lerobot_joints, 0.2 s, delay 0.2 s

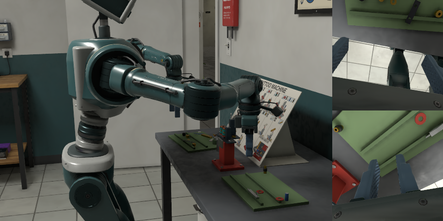R joints 78 56 -83 106 -98 89 -109, 448 -259 965, 1 -1 -100, -36 -93 0, 26. L joints 103 70 -109 136 -91 82 -115, 314 252 990, -1 0 -100, -1 -100 0, 110. Torso joints 443. Base. Camera -25 -1442 1379, 17 96 -22, 98 -18 -3
{"right_j1.pos": 77.8, "right_j2.pos": 55.6, "right_j3.pos": -82.7, "right_j4.pos": 105.8, "right_j5.pos": -97.9, "right_j6.pos": 89.2, "right_j7.pos": -108.8, "right_grip.pos": 24, "left_j1.pos": 103.2, "left_j2.pos": 69.8, "left_j3.pos": -109.1, "left_j4.pos": 135.7, "left_j5.pos": -91.2, "left_j6.pos": 82.1, "left_j7.pos": -115.4, "left_grip.pos": 100, "t1.pos": 442.6, "forward.pos": 0.0, "left.pos": 0.0, "turn_left.pos": 0.0}

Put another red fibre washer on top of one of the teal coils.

{"right_j1.pos": 74.7, "right_j2.pos": 62.6, "right_j3.pos": -85.9, "right_j4.pos": 99.4, "right_j5.pos": -98.6, "right_j6.pos": 81.9, "right_j7.pos": -138.7, "right_grip.pos": 24, "left_j1.pos": 103.0, "left_j2.pos": 69.8, "left_j3.pos": -109.2, "left_j4.pos": 135.6, "left_j5.pos": -91.4, "left_j6.pos": 82.0, "left_j7.pos": -115.4, "left_grip.pos": 100, "t1.pos": 443.7, "forward.pos": 0.0, "left.pos": 0.0, "turn_left.pos": 0.0}
